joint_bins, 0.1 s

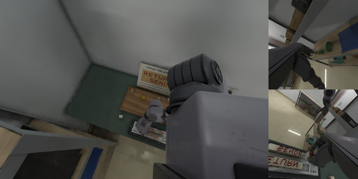R joints -50 -4 125 38 -62 -78, 114 -150 900, 1 5 -100, 48 87 5, 5, tips 15 31 124, 22 59 125, 5 44 63, -12 42 56, -27 39 52. L joints -34 4 123 146 57 -149, 276 281 933, -1 34 -94, -92 -37 -13, 96, tips 15 12 123, 26 -105 124, 5 -106 125, -16 -106 122, -40 -102 103. Torso joints 661. Base. Head -83 66. Camera 167 -59 1750, 5 -40 -91, -99 -12 0

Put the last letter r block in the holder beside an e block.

129 127 125 128 129 126 0 128 128 128 128 128 128 128 128 128 128 128 128 128 128 128 128 128 128 128 128 128 255 128 128 128 128 128 128 128 128 128 128 128 128 128 128 128 128 128 128 128 128 128
